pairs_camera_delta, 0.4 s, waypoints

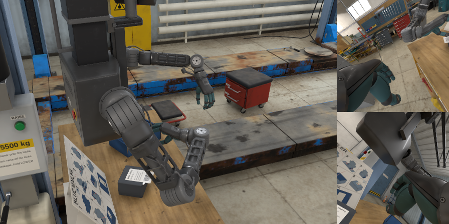R -71 124 1489, -77 43 48, -59 -76 -27, 32, tips 15 23 124, 21 71 125, 4 71 126, -12 72 122. L 174 -39 1704, -8 88 47, -53 -43 73, 43, tips 15 -18 124, 21 -76 126, 4 -76 126, -13 -77 122. Base. Camera 1879, 1 -86 -51

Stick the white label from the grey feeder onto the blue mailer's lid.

R: position x=+0 y=+0 z=+0 grip=-1 thumb thumb_x=+0 thumb_y=+0 thumb_z=+0 index index_x=+0 index_y=+0 index_z=-1 | L: position x=+0 y=+0 z=+0 thumb thumb_x=+0 thumb_y=+0 thumb_z=+1 index index_x=+0 index_y=+0 index_z=+0 middle middle_x=+0 middle_y=+0 middle_z=+0 ring ring_x=+0 ring_y=+1 ring_z=+0 | base forward=-8 left=-72 turn_left=+2.0
